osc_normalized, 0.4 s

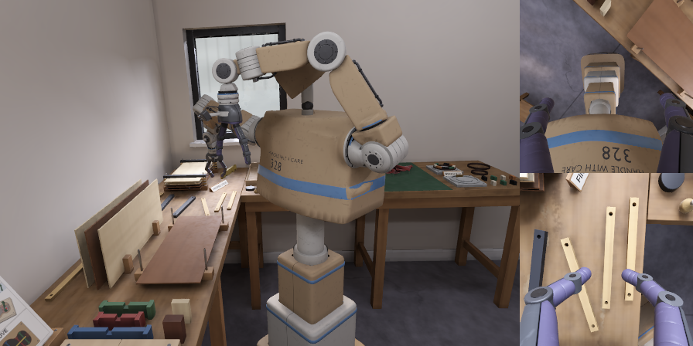R -91 -780 167, -18 -19 -97, -74 67 1, 37, tips 0 -27 146, 0 27 147. L 279 -52 465, 0 0 -100, 0 -100 0, 126, tips 0 75 146, 0 -74 147. Base. Camera 793 728 688, -59 -75 -29, -78 63 -5

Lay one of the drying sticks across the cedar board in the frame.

[-0.012, 0.011, -0.226, 0.000, 0.000, 0.000, 0.41, 0.000, 0.000, 0.000, 0.000, 0.000, 0.000, 0.000, 0.001, 0.000, 0.000, 0.000, 0.000, -1.00, 0.000, 0.000, 0.000, 0.000, 0.000, 0.000, 0.000, 0.000, 0.000]
